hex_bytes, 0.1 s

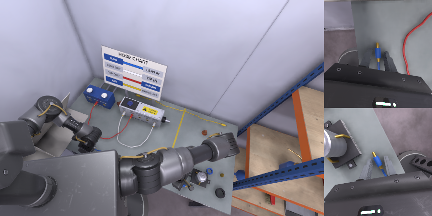R 226 1047 116, 31 93 -22, -59 0 -81, 34. L -393 1047 338, -31 92 22, 59 0 81, 34. Base. Camera 1063, 8 84 54, 100 -9 0

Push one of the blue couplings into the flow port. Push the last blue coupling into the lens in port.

807804801800800800FFF800800800800800800FFF800800800
